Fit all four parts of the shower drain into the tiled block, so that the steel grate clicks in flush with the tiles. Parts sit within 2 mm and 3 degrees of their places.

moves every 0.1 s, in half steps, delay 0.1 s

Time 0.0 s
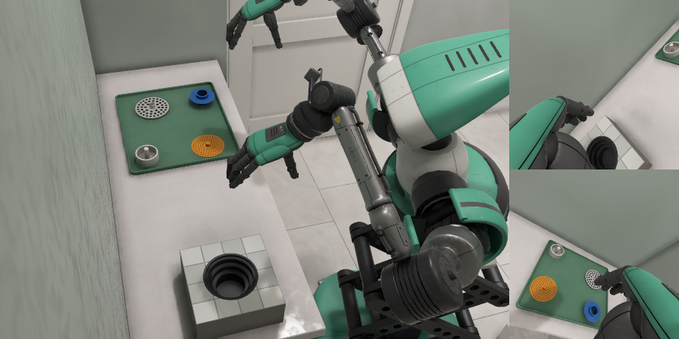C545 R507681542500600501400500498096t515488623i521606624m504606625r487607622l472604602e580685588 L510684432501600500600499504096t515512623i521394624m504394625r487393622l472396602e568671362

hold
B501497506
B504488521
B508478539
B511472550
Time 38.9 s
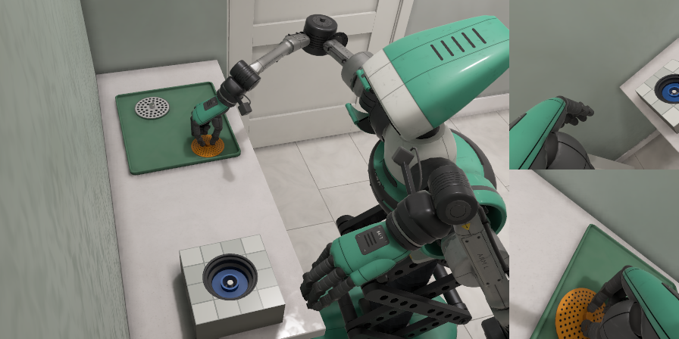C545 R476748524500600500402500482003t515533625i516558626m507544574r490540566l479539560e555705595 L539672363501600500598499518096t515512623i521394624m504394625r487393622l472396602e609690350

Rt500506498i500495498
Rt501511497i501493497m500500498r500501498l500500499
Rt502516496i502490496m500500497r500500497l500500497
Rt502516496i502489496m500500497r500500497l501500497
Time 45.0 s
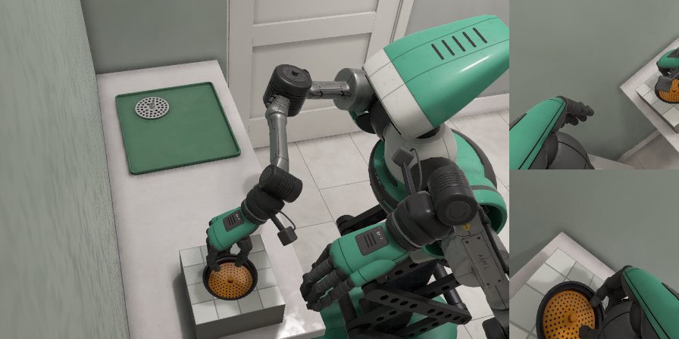C545 R492725412500600499404500473017t515525624i515569625m506544569r490540563l479540557e525685505 L539672363501600500598499518096t515512623i521394624m504394625r487393622l472396602e610690350

R459488607500506500500r500500502l500500502
R459496609500510498500m500500502r500500502
R459500609502512498500m500500502
R459500609502512498500m500500502r500500501
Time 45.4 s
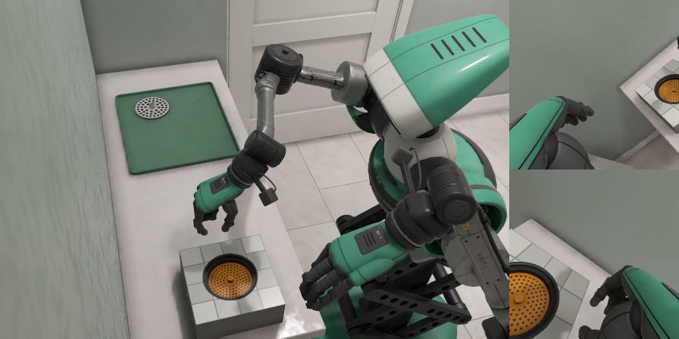C545 R485723431500600498402500478017t515525624i515569625m506544571r490540565l478540559e521685520 L539672363501600500598499518096t515512623i521394624m504394625r487393622l472396602e610690350

R459500609502512500500m500500502
R459498609500512500500m500500502l501499500
R459500607500510500500
R459502607500510500500
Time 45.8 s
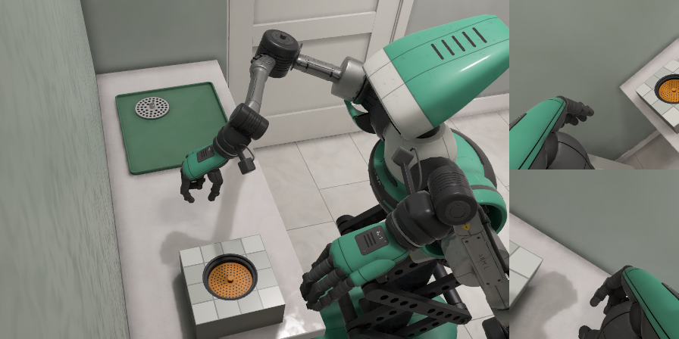C545 R476723454500600499401500486017t515525624i515569625m506544574r490540566l479539559e521686539 L539672363501600500598499518096t515512623i521394624m504394625r487393622l472396602e610690350

R459504607502512500500
R457506606502512498500
R457508606500512498500
R459512607500512500500
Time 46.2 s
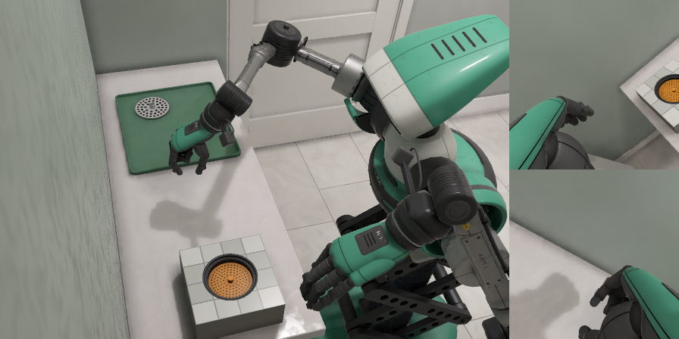C545 R468725476500600499400500494017t515525624i515569625m506544574r490540566l479539559e524688555 L539672363501600500598499518096t515512623i521394624m504394625r487393622l472396602e610690350

R459514607502512500500
R460514605502512500500
R460514605500512500500
R459516607500512500500
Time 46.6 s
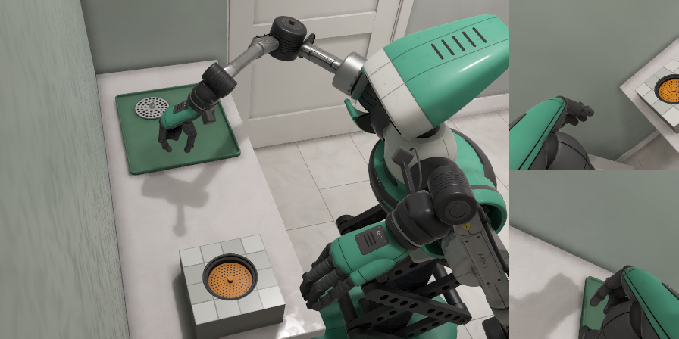C545 R459727497500600500400500502017t515525624i515569625m506544574r490540566l479539559e529692568 L539672363501600500598499518096t515512623i521394624m504394625r487393622l472396602e610690350

R457514606500512500500
R457514606500512500500
R460514605500512502500
R459514607502510502500
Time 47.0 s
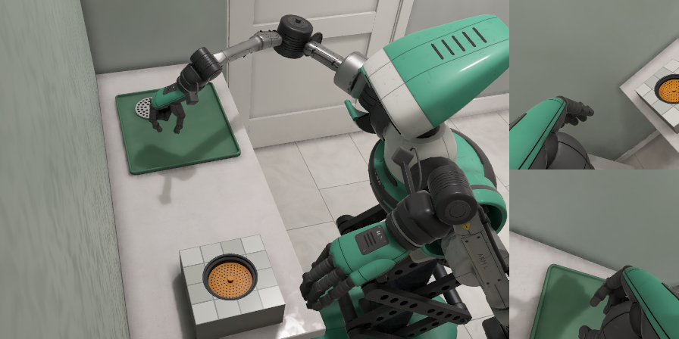C545 R451731519500600499401501511017t515525624i515569625m506544574r490540566l479539559e534696577 L539672363501600500598499518096t515512623i521394624m504394625r487393622l472396602e610690350

R459514607502508500500
R457514606
R458514604500502502500e515504517
R460516605
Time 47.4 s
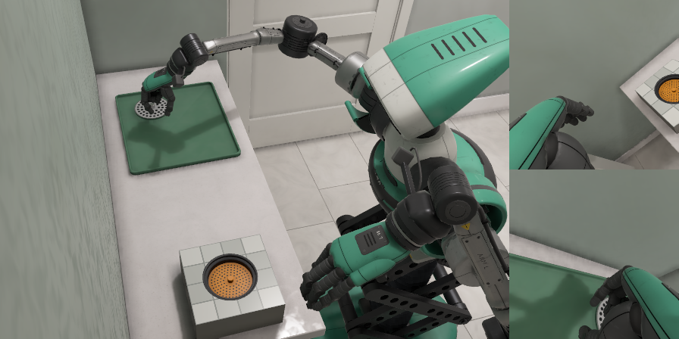C545 R442734541501600500401501515017t515525624i515569625m506544574r490540566l479539559e538699582 L539672363501600500598499519096t515512623i521394624m504394625r487393622l472396602e610690350

R463520599
R464524589
R475530561
R486530532
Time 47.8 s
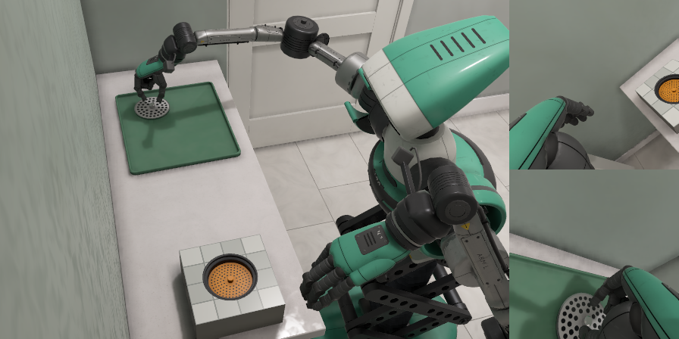C545 R435739561500600500401500516017t515525624i515569625m506544574r490540566l479539559e540700583 L539672363501600500598499518096t515512623i521394624m504394625r487393622l472396602e609690350

R496520511
hold
hold
hold
hold
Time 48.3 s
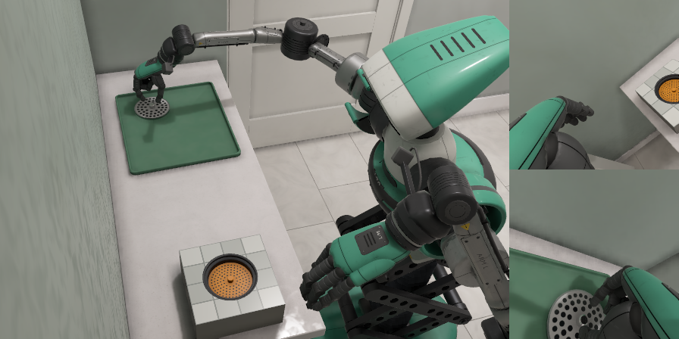C545 R434742563500600500401500516017t515525624i515569625m506544574r490540566l479539559e540702584 L539672363501600500598499518096t515512623i521394624m504394625r487393622l472396602e609690350

R500512502t500503500i500498500
R501522504t500505500i500496500
R501528504
R502522502t500504500i500496500
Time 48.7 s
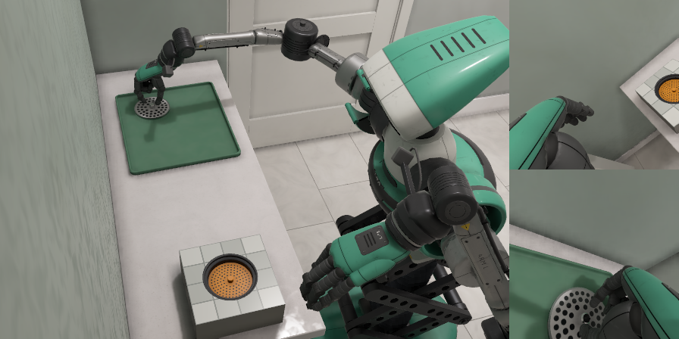C545 R434745564500600500401500516012t515528624i515566625m506544574r490540566l479539559e540703584 L539672363501600500598499518096t515512623i521394624m504394625r487393622l472396602e609690350

R500514500t500504500i500496500
Rt500504500i500496500
Rt500502500i500495500
Rt500499500i500496500
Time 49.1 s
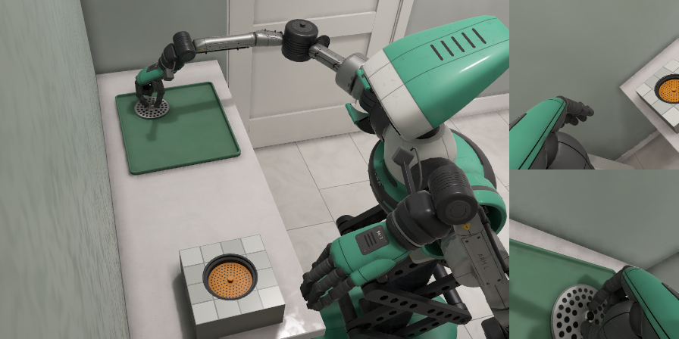C545 R434747564500600500401500516007t515531625i516562625m506544574r490540566l479539559e540704584 L539672363501600500598499518096t515512623i521394624m504394625r487393622l472396602e609690350

Ri500495500
Rt500504499i500498499
Rt501511497i501493497m500500498r500500499l500501499
Rt501516495i502488495m500500497r500500497l500500497
Rt502517495i503486495m500500497
Rm500500497r500500497l501500497
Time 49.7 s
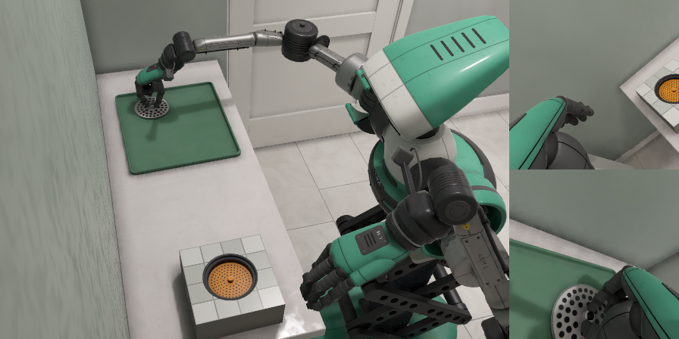C545 R434747564500600500401500516004t515532624i516558625m506544573r490540565l479539558e540704584 L539672363501600500598499518096t515512623i521394624m504394625r487393622l472396602e609690350

R500498500i502486495m500500497r500500497
R500492498m500500497r500500497l501501498
R503480492t501515495m500500497r500500497l500500498
R508466479
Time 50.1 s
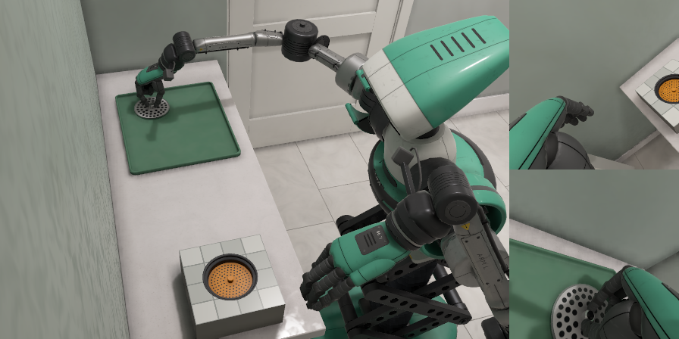C545 R434747564500600500401500516003t515533624i516559625m506544569r490540561l479539555e540704584 L539672363501600500598499519096t515512623i521394624m504394625r487393622l472396602e609691350

R520460453m500500497r500501497l500500498
R531460424
R539468403500496498500m500500497l500501499
R540476395500494498500e492486490
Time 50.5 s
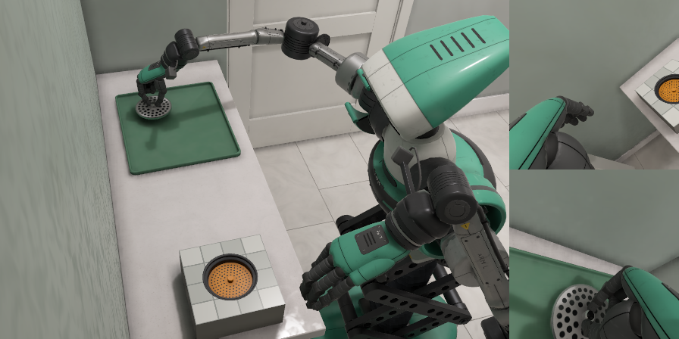C545 R437740555499600500401499516003t515533624i516559625m506544566r490541558l479540552e541702584 L539672363501600500598499519096t515512623i521394624m504394625r487393622l472396602e609690350

R541480391498490498500m500501498r499501499l500501499e490486488
R543480394500490500500e488484486
R543480394500490500500
R543480394500490500500r500502499l500501499
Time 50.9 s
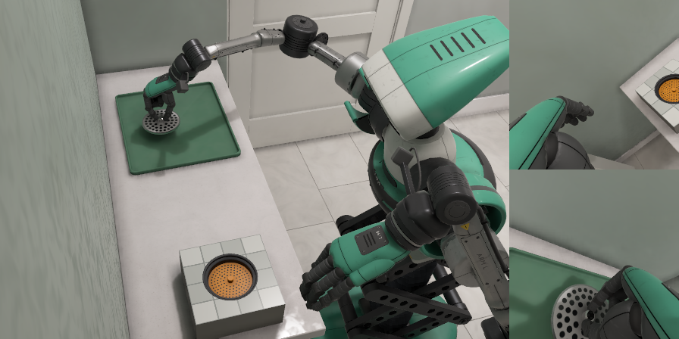C545 R446736533500600500401500510004t515533624i516559625m507545563r490542557l478541551e539699582 L539672363501600500598499518096t515512623i521394624m504394625r487393622l472396602e609690350

R543480394500488498500
R543480394500488498500
R541480393498488498500
R541480393498490500500
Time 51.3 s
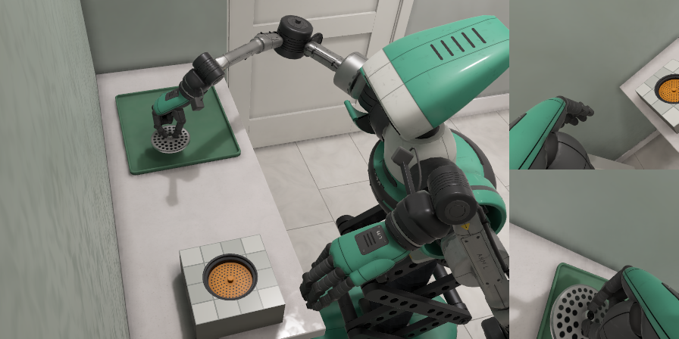C545 R454732511500600500400500502004t515533624i516559625m507545563r490543556l478542550e534696576 L539672363501600500598499519096t515512623i521394624m504394625r487393622l472396602e610690350

R543480394500490500500e472474451
R543480394500490500500e471476444
R543480394500490500500e472480440
R541482393500488500500e473480434
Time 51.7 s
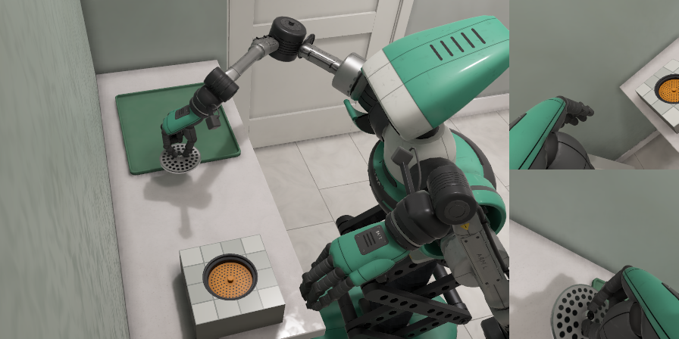C545 R462728489500600500400500495004t515533624i516559625m507545563r490543556l478542550e528692566 L539672363501600500598499518096t515512623i521394624m504394625r487393622l472396602e609691350

R541484393500488500500
R541488393500490500500
R543490394500490500500
R543494394500490500500
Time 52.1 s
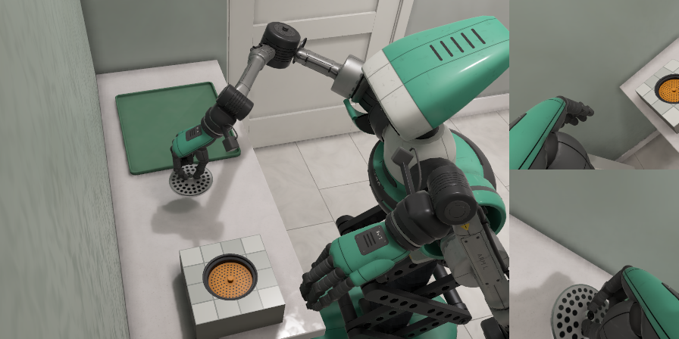C545 R471725467500600500401500487004t515533624i516559625m507545563r490543556l478542550e523688552 L539672363501600500598499519096t515512623i521394624m504394625r487393622l472396602e609691350

R543496392498490500500
R543498392498488500500
R541498391500488500500
R541498391500490500500
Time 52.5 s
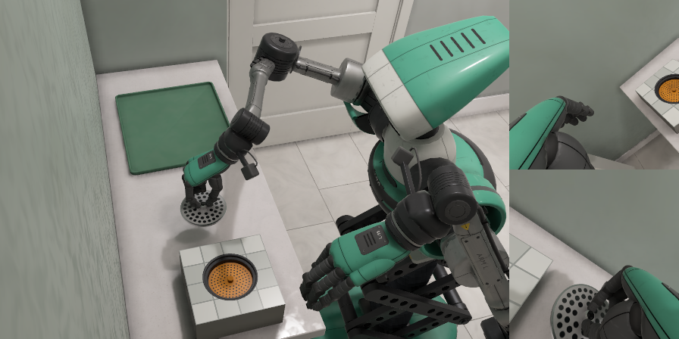C545 R479725445500600500402500480004t515533624i516559625m507545563r490543556l478542550e520686534 L539672363501600500598499519096t515512623i521394624m504394625r487393622l472396602e609691350

R543498392500490500500
R543500394498492502500
R540500399498494502500
R536500407
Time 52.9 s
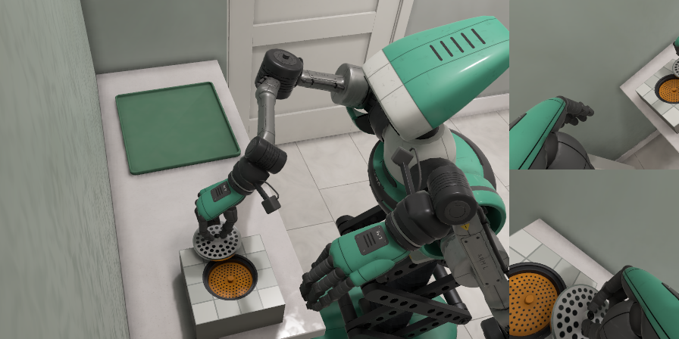C545 R488725423500600500404500473004t515533624i516559625m507545563r490543556l478542550e522686515 L539672363501600500598499519096t515512623i521394624m504394625r487393622l472396602e609691350

R529500428
R518502452
R508500479
R503500494
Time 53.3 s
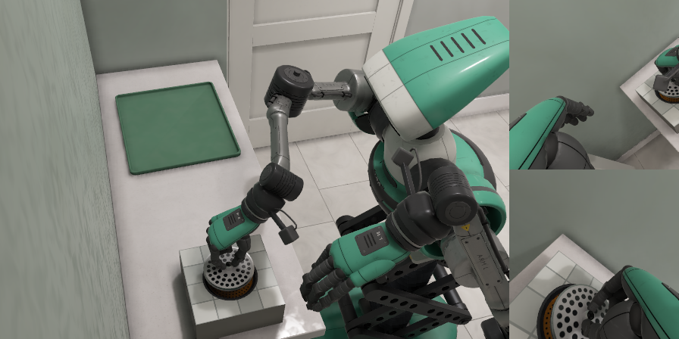C545 R494725407500600500404500472004t515533624i516559625m507545563r490543556l478542550e527686500 L539672363501600500598499519096t515512623i521394624m504394625r487393622l472396602e609691350

hold
hold
R500504500
R502510502498500502500t503515496
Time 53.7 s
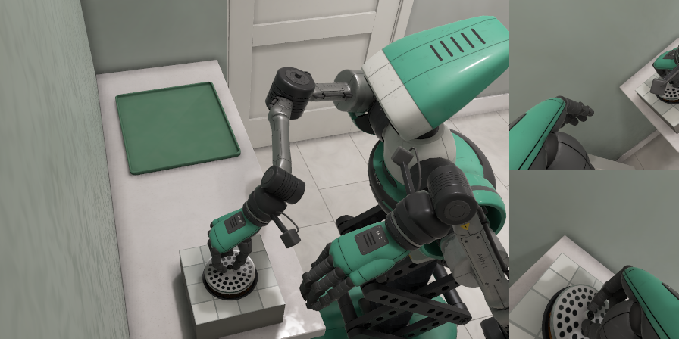C545 R494726406500600499404500472004t515533624i516559625m507545563r490543556l478542550e527686499 L539672363501600500598499518096t515512623i521394624m504394625r487393622l472396602e609691350

R502516502
R502516502498500502500
R502516502
R502516500
